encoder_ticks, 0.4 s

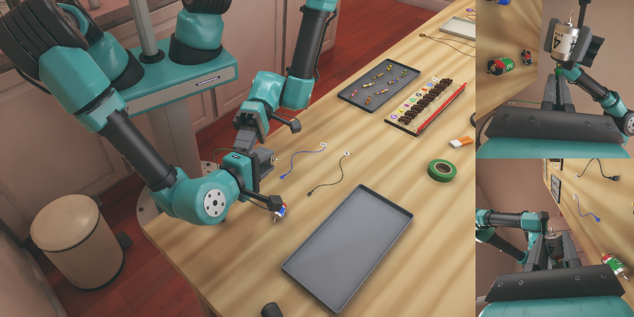R joints -1 62 94 -122 -71 110, 634 46 880, -33 92 -20, 25 -12 -96, 27. L joints 5 51 120 126 59 76, 569 28 873, 63 -75 -18, 2 -22 97, 3. Camera 1091 -230 1445, -63 29 -72, 48 88 -6
2039,2754,3115,660,1245,3300,27,2106,2631,3417,3477,2723,2915,3

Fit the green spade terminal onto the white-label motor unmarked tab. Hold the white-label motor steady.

2039,2754,3115,660,1245,3300,1,2107,2631,3416,3476,2723,2915,0
